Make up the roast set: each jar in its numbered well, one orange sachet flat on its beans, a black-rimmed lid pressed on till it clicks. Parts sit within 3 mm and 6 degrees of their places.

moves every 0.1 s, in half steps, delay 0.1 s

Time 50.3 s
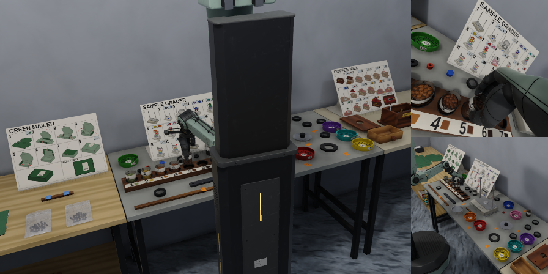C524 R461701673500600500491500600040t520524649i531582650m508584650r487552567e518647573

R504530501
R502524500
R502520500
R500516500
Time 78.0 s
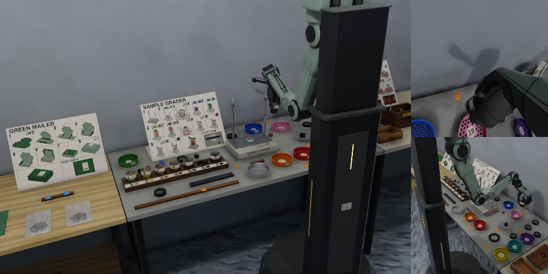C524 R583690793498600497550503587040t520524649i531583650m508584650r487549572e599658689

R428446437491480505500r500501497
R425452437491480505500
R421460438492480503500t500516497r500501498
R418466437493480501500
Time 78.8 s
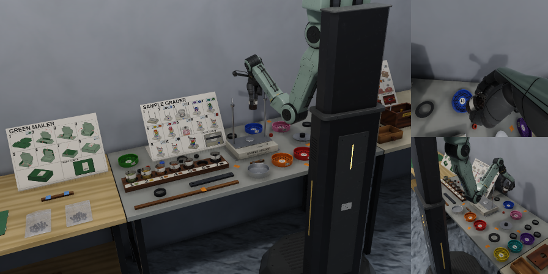C524 R546673763498599489522511597040t519525649i531583650m508584650r487552568e589659682

R411496438497486500500
R411502438498490501500
R411506435498490501500
R413508434500490500500
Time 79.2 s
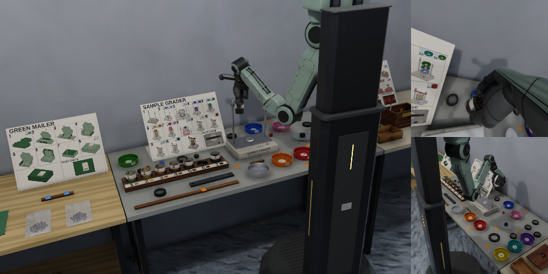C524 R529673751499599488514512598040t519525649i531583650m508584650r487552568e584659679

R417512433501492502500
R420514431501492502500
R422516426501492502500
R424518425501494502500
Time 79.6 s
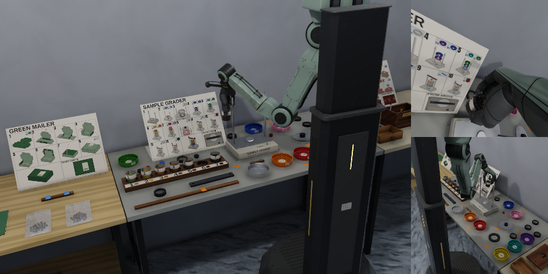C524 R510676736500599490508510599040t519525649i531583650m508584650r487552568e578658674

R427520423503494500500
R430522420503494500500
R436528418504494502500
R442530416504494502500
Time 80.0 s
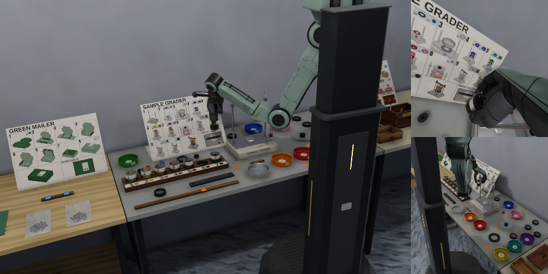C524 R494681718500600493504507600040t519525649i531583650m508584650r487552568e572657668

R448534414504494502500
R451538411504494502500
R460544410503492500500
R468548411503492500500
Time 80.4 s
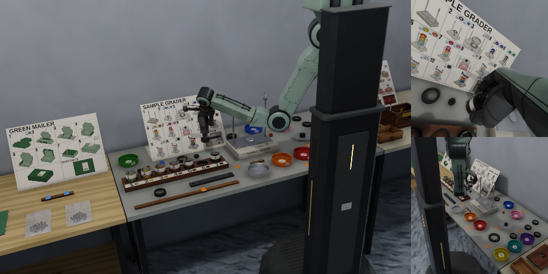C524 R481691696501600497498503600040t519525649i531583650m508584650r487552568e568656658

R480548419504492502500
R490544429503492500500
R496534447501492502500
R500524467
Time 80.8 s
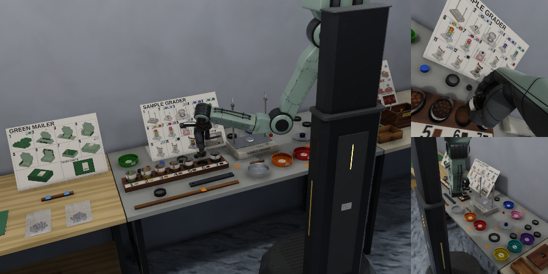C524 R478700682501600500493500600040t519524649i531583650m508584650r487552568e569657653

R500514484
hold
hold
hold
R501514502
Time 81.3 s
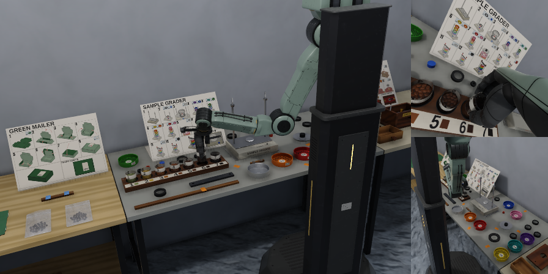C524 R478702679500600500491500600040t519525649i531583650m508584650r487552568e570657652

R501530502
R501530502
R500522500
R500518500
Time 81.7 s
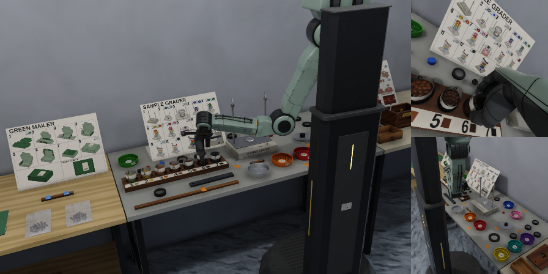C524 R478708679500600500492500600040t519524649i531583650m508584650r487552568e571657652

R500514500
R500510500
R500506500
hold
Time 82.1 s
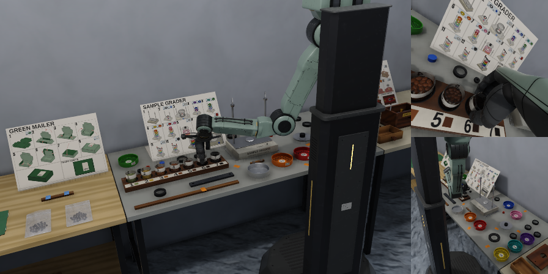C524 R478711679500600500491500600040t519525649i531583650m508584650r487552568e571658652

hold
Rt500508499i500496500m500496499
Rt499500500i500499500m500499500
Rt500499500i500501500m500501500
hold
Rt501500500i500501500m500501500
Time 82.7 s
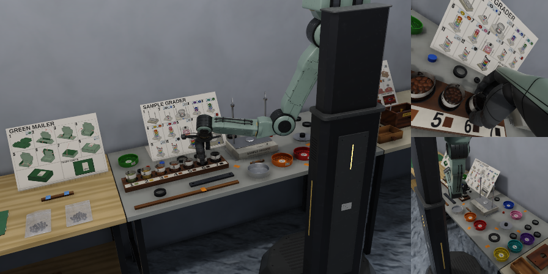C524 R478711679500600500492500600043t519522649i531584650m508585650r487552568e571658652

R500502500t500499500i500502500m500501500
Rt500495500i500506500m500506500r500500501
Rt500491500i500510500m500510500r500498505
Rt500494500i500509500r500497508
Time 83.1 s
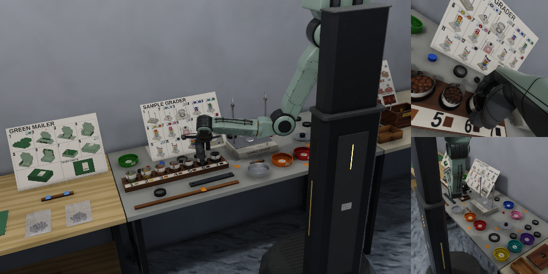C524 R478711679500600500491500600050t519519649i531589650m508589650r487552569e571658652

Rt500498500r500497508
Rr500499506
hold
R500494500r500500502
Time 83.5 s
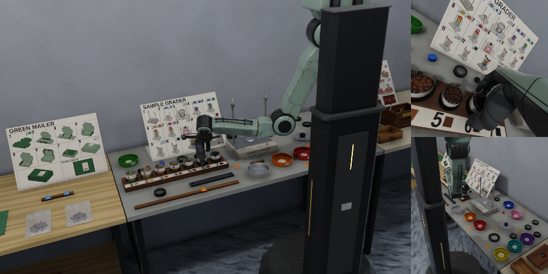C524 R478711679500600500491500600061t519515649i531596650m508596650r487548578e571658652

R500488500
R500476500
R500460500
R500450500
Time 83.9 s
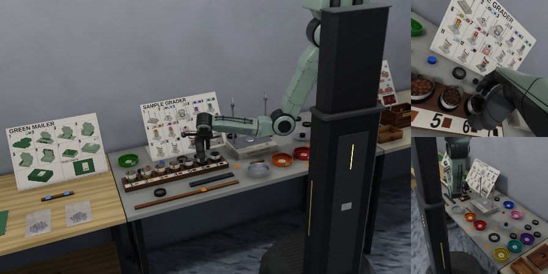C524 R478707679500600500492500600061t519516649i531596650m508596650r487548579e571658652

R500452500
R500466500
R500484500
hold
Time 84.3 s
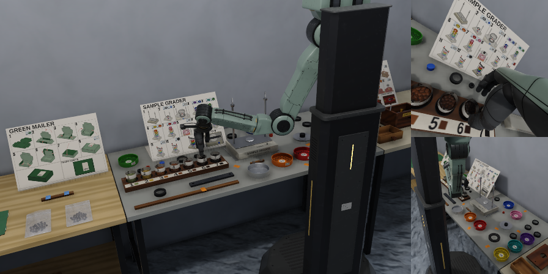C524 R478698679499600500491500600061t519516649i531596650m508596650r487548579e570657652

hold
Rt501501500i500501500
Rt519507501i501513500m500506501r500500502
Rt551534492i502539493m500521502r500499519
Rt563561473i502554482m499560492r496530556
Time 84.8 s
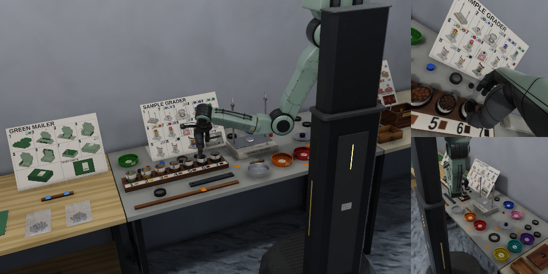C524 R478698679500600500492500600063t532520650i532605650m508600651r487548581e570657652

Rt542579453i502556469m498567481r492591555
Rt495578446i501535476m498552476r492615518
Rt480549465i501516486m498524483r495591477
Rt488519486i500505494m499509492r499530484
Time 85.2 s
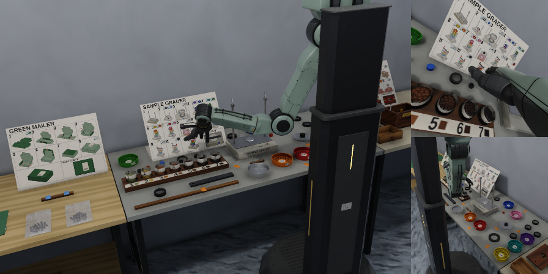C524 R478698679500600500492500600039t580613597i534668620m506674632r478650636e570657652

Rt497499503i496490510m499496504r500505495
Rt499482512i489455530m499453523r501476514
Rt487466515i489416534m500397507r505418514
Rt473453507i494412518m502391462r508390474
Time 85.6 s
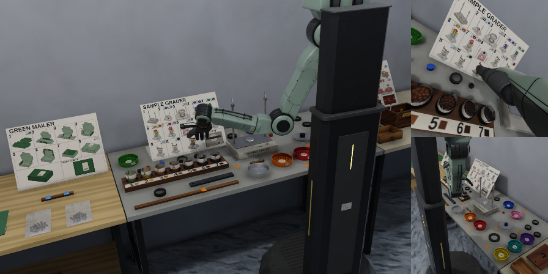C524 R478698679500600500492500600013t569611601i526640642m505645647r479650634e570657652

Rt464451495i500435500m503432440r507417445
Rt474466492i502468495r504469447
Rt484481494i501489497
Rm500500496r500500491
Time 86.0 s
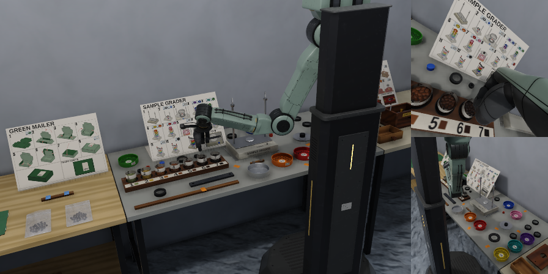C524 R478698679500600500491500600000t533557599i523563650m507553592r487549585e570657652

R506498501i500496499
R520488502501500504500t498500499
R539474505502500509500
R561460510505502509500
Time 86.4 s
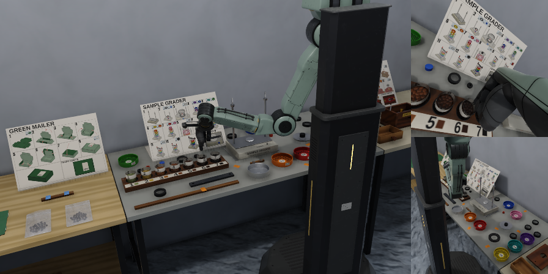C524 R481696679498600500491500600000t528553597i523558649m507553590r486549580e572658652

R578450515509502508500
R586446519512502506500
R586446522511504504500
R585448527511504504500
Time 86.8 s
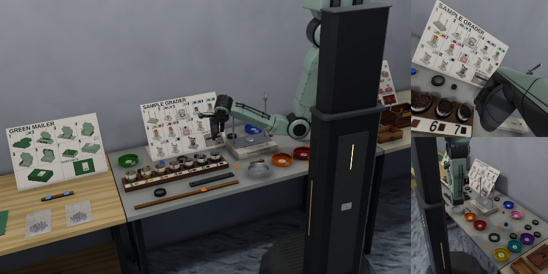C524 R498685683491599507493492599000t528553596i523558649m507553590r486549580e587663652

R584448533511504501500
R581446538508506501500
R579448545508508501500
R575450553508510501500
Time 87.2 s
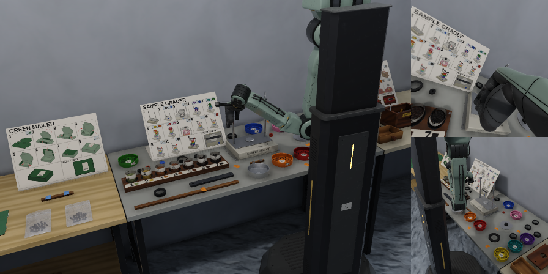C524 R516673691488598514497486599000t528553596i523558649m507553590r486549580e601665653

R571450558506510501500
R566454568503512500500
R561458574501514502500
R556460581500514503500
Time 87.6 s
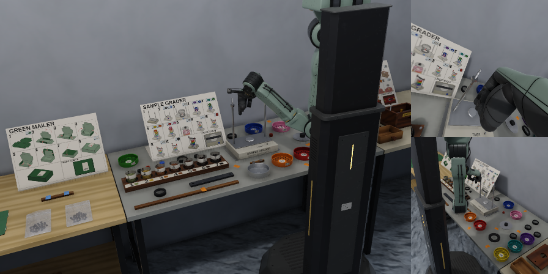C524 R532662705488598517505483598000t528553596i523558649m507553590r486549580e608665654

R552466586498514501500
R546472588497516502500
R541478588497516502500
R540486590497516502500
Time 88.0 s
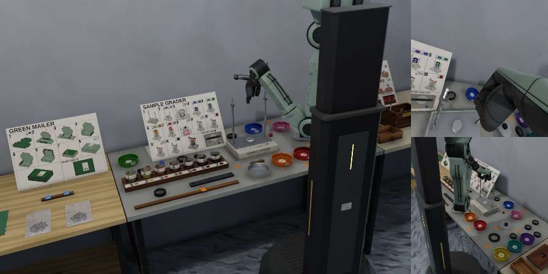C524 R543655723487598515516487598000t528553596i523558649m507553590r486549580e604665656

R540492593495518504500
R540500596494518505500
R539510599494518505500
R542522596495516504500
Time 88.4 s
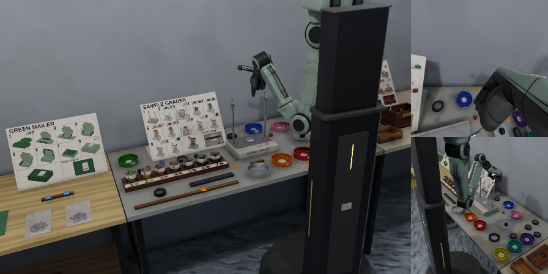C524 R551655743485598511528493596000t528553596i523558649m507553590r486549580e598664665

R543534593497516505500
R544546588497516505500
R543556581497514505500
R544564575499514506500
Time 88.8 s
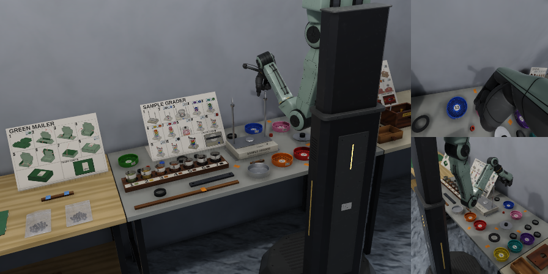C524 R561663763482598508539500592000t527553596i523558649m507553590r486549580e598663672

R544568572501514504500
R543572565501512504500
R542574564502512506500
R542576564504514505500
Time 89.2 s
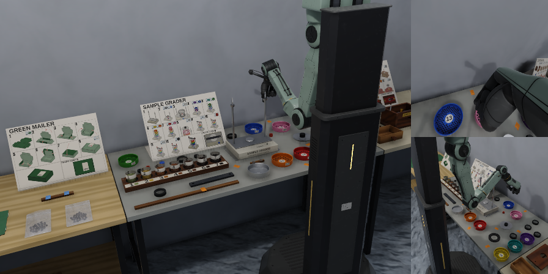C524 R570678778479597508547503588000t527553596i523558649m507553590r486549580e601663674

R542576564505514503500
R541576562505514503500
R541576562507516502500
R538568559507516502500
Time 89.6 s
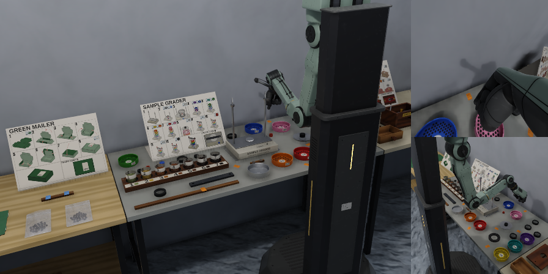C524 R579695792477596512555503583000t527553596i523558649m507553590r486549580e603662677

R534560552506514501500
R526546543506512501500
R518534529506508501500
R511518517
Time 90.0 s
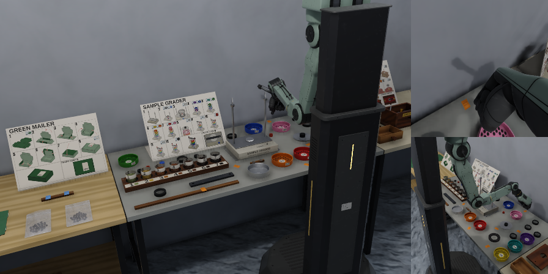C524 R585707802477596517563501578000t527553596i523558649m507553590r486549580e603661683

R505506506
hold
hold
R488514507
R478526514
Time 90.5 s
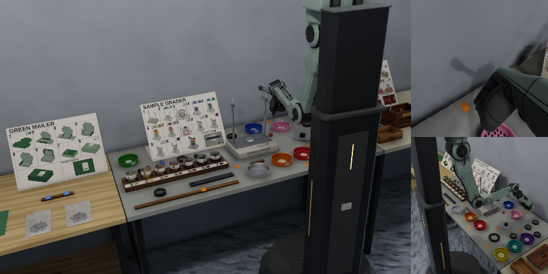C524 R586709804477596519564500577000t527553596i523558649m507553590r486549580e603661684

R476528519
R476526519
R485528510
R496530501
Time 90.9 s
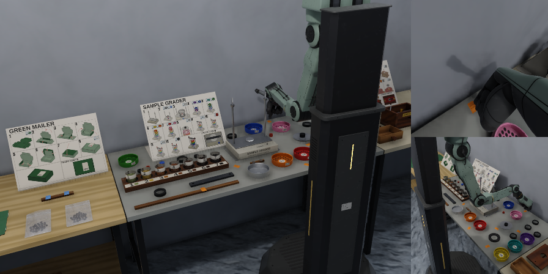C524 R581715808477596518564500577000t527553596i523558649m507553590r486549580e601659688

R500528500
R500524500
R500524497
R500526497
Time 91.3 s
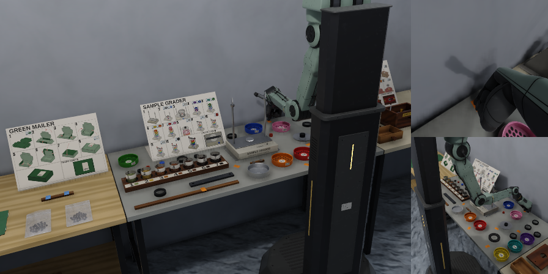C524 R581719808477595519564500577000t527553596i523556648m507553590r486549580e601659689

R500528497497502500500
Ri499504501
R498526494
hold
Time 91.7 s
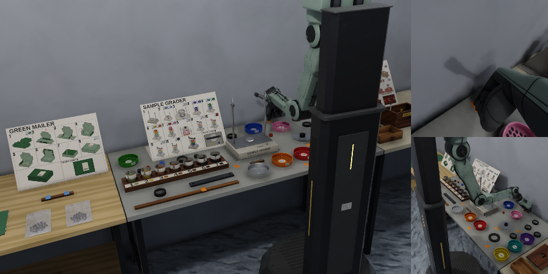C524 R581719809477595520564499577000t527552597i524554648m507553590r486549580e601659689

hold
R499518496i499505502
R499510496
R498510497i499506502
R499510496i499506502
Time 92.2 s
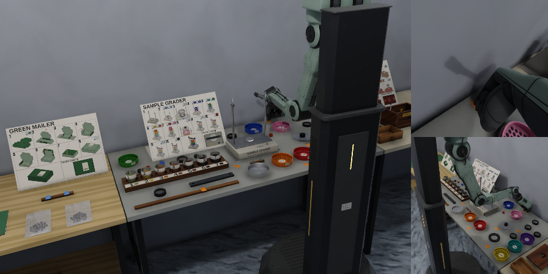C524 R581719808477595520564499577000t527552597i523556648m507553590r486549580e601659689

R503510485i499506502
R509512475i499506502
R513512467
R513512465
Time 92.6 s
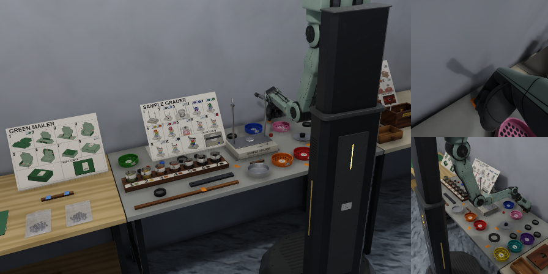C524 R582719804477595520564499577000t527553596i523560650m507553590r486549580e602660684

R513512467i499502501
R512510470
R512508470
R511504471i500498499
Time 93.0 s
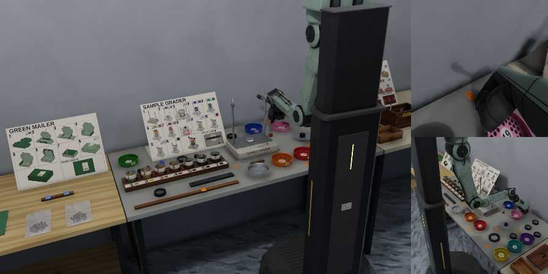C524 R584720798477595520564499577000t527553596i523561650m507553590r486549580e604662678

R506490482i501496499
R503476495i500497499
R508468497i500499500
R514470489
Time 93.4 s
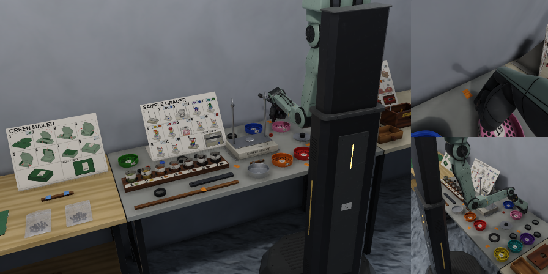C524 R585716796477595519564500577000t527553596i523557649m507553590r486549580e605663676

R518470484
R520470484
R519474488
R514480492
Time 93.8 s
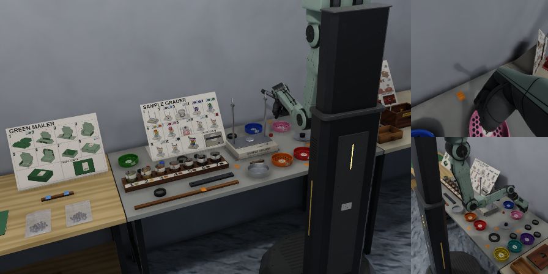C524 R589709793477595519564500577000t527553596i523558649m507553590r486549580e606664673

R506490495
hold
hold
R498490507500492500500
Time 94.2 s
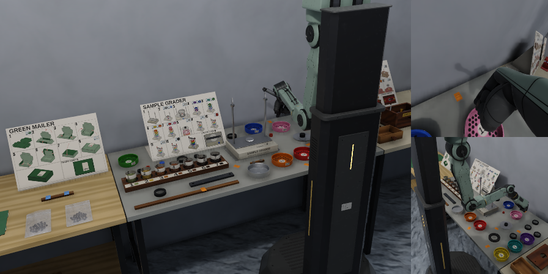C524 R591707792477596519564500577000t527553596i523558649m507553590r486549580e607664671

R496482518500486500500
R496488531500482500500
R495498539500478500500
R495504542500478500500
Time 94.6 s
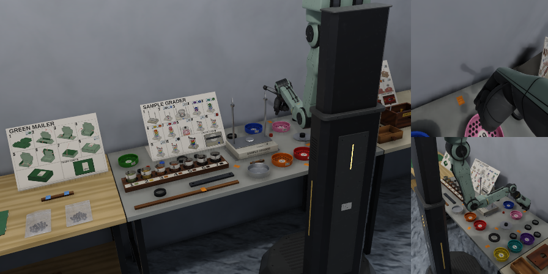C524 R590705796475596516555500584000t527553596i523558649m507553590r486549580e606663675

R496510537500480500500
R497510525500486500500
R500508516501490502500
R499504508
